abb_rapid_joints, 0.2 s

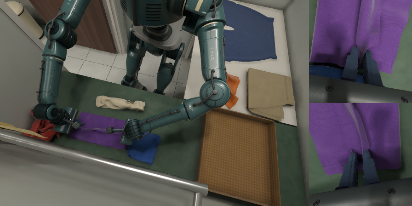R joints 72 2 -89 26 90 -72 -85, 606 -88 805, -4 13 -99, 95 30 1, 10. L joints 76 34 -106 78 95 -48 -32, 528 134 800, 10 -32 -94, -95 -30 1, 10. Torso joints 419. Base. Camera 571 290 1530, -33 -13 -93, -48 88 5
T_ROB_R: MoveAbsJ [71.8,1.8,-89.3,25.6,90.1,-72.5,-85.3], vmax, fine, tool0;
T_ROB_R: g_MoveTo 10.1;
T_ROB_L: MoveAbsJ [76.3,33.7,-105.8,77.7,94.6,-47.9,-31.7], vmax, fine, tool0;
T_ROB_L: g_MoveTo 10.3;
Set_torso [419.4];
Set_base [0.0,0.0,0.0];

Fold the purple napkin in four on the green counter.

T_ROB_R: MoveAbsJ [71.8,2.3,-89.4,26.6,90.0,-72.4,-84.8], vmax, fine, tool0;
T_ROB_R: g_MoveTo 31.1;
T_ROB_L: MoveAbsJ [76.4,33.7,-105.8,77.6,94.7,-48.1,-31.8], vmax, fine, tool0;
T_ROB_L: g_MoveTo 30.3;
Set_base [0.0,0.1,0.0];
